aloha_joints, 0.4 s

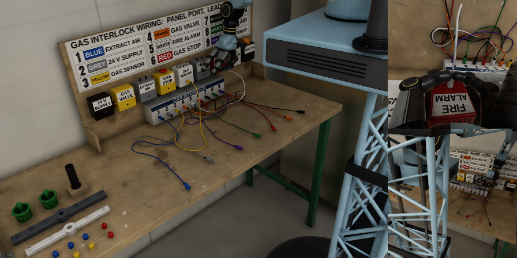R joints 47 76 36 78 -40 41 -93, 764 -286 148, 4 17 -98, -2 99 17, 0, tips 0 -13 158, 30 126 156, 0 9 160, -30 126 156. Torso joints 831. Base. Camera -261 834 757, 65 -55 -53, -69 -72 -9
[0.823, 1.330, 0.620, 1.356, -0.703, 0.714, -1.631, 0.00, 0.000, -0.013, 0.158, 0.030, 0.126, 0.156, 0.000, 0.009, 0.160, -0.030, 0.126, 0.156, 0.831, 0.000, 0.000, 0.000]

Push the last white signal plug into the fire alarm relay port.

[0.828, 1.322, 0.618, 1.373, -0.706, 0.702, -1.630, 0.00, 0.000, -0.008, 0.154, 0.030, 0.127, 0.155, 0.000, 0.001, 0.155, -0.030, 0.125, 0.156, 0.831, 0.000, 0.000, 0.000]
